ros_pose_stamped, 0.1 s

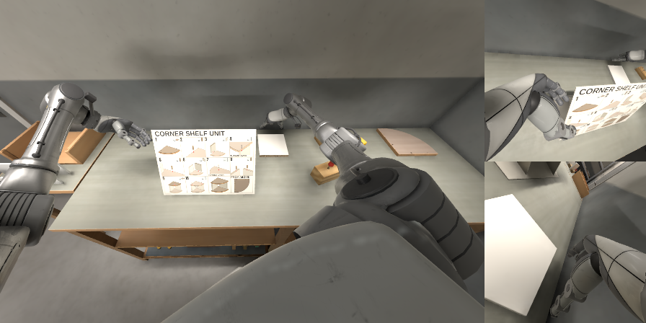R 700 -608 59, 35 -21 -91, 56 83 3, 74, tips 9 -11 133, 16 112 134, 7 47 80, -11 43 71. L 728 39 244, -67 -41 -62, -73 46 50, 54, tips 13 -16 134, 25 -86 136, 7 -86 135, -11 -86 131. Base. Head -32 50. Camera 122 -43 699, 54 -34 -77, -53 -85 0
right_pose: {position: {x: 0.7005, y: -0.6077, z: 0.0593}, orientation: {x: 0.292, y: 0.934, z: -0.047, w: 0.202}}
right_gripper: {position: 0.0740}
right_thumb: {thumb_x: 0.0087, thumb_y: -0.0106, thumb_z: 0.1328}
right_index: {index_x: 0.0162, index_y: 0.1121, index_z: 0.1342}
right_middle: {middle_x: 0.0065, middle_y: 0.0471, middle_z: 0.0804}
right_ring: {ring_x: -0.0108, ring_y: 0.0432, ring_z: 0.0714}
left_pose: {position: {x: 0.7279, y: 0.0386, z: 0.2439}, orientation: {x: 0.518, y: -0.734, z: -0.030, w: 0.437}}
left_gripper: {position: 0.0535}
left_thumb: {thumb_x: 0.0129, thumb_y: -0.0159, thumb_z: 0.1342}
left_index: {index_x: 0.0248, index_y: -0.0856, index_z: 0.1356}
left_middle: {middle_x: 0.0066, middle_y: -0.0857, middle_z: 0.1352}
left_ring: {ring_x: -0.0112, ring_y: -0.0860, ring_z: 0.1310}
base: {forward: 0.0000, left: 0.0000, turn_left: 0.000}
head: {pan: -0.556, tilt: 0.879}

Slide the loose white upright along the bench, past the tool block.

right_pose: {position: {x: 0.7018, y: -0.6073, z: 0.0401}, orientation: {x: 0.292, y: 0.934, z: -0.047, w: 0.202}}
right_gripper: {position: 0.0734}
right_thumb: {thumb_x: 0.0088, thumb_y: -0.0100, thumb_z: 0.1328}
right_index: {index_x: 0.0165, index_y: 0.1122, index_z: 0.1344}
right_middle: {middle_x: 0.0062, middle_y: 0.0466, middle_z: 0.0803}
right_ring: {ring_x: -0.0108, ring_y: 0.0432, ring_z: 0.0713}
left_pose: {position: {x: 0.7279, y: 0.0385, z: 0.2439}, orientation: {x: 0.518, y: -0.734, z: -0.030, w: 0.437}}
left_thumb: {thumb_x: 0.0127, thumb_y: -0.0160, thumb_z: 0.1342}
left_index: {index_x: 0.0247, index_y: -0.0858, index_z: 0.1356}
left_middle: {middle_x: 0.0061, middle_y: -0.0852, middle_z: 0.1351}
left_ring: {ring_x: -0.0111, ring_y: -0.0861, ring_z: 0.1310}
base: {forward: 0.0000, left: 0.0001, turn_left: 0.000}
